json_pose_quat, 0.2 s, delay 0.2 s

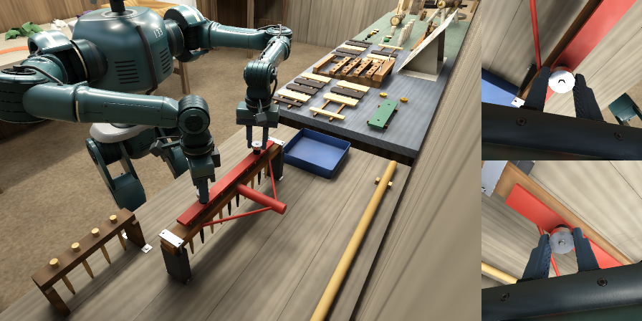R 517 -127 199, 0 1 -100, -88 48 0, 29. L 477 110 200, -1 1 -100, -84 -55 0, 31. Base. Camera 953 -438 702, -56 56 -61, 71 70 -1
{"right": {"position": [0.517, -0.127, 0.199], "rotation": [0.001, -0.512, 0.859, 0.003], "gripper": 0.029}, "left": {"position": [0.477, 0.110, 0.200], "rotation": [0.003, -0.880, 0.475, 0.005], "gripper": 0.031}, "base": [0.000, 0.000, 0.000]}

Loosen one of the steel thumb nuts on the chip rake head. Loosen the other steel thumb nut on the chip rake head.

{"right": {"rotation": [0.003, -0.839, 0.544, 0.000], "gripper": 0.000}, "left": {"position": [0.476, 0.110, 0.200], "rotation": [0.008, -0.999, 0.037, 0.000], "gripper": 0.001}}
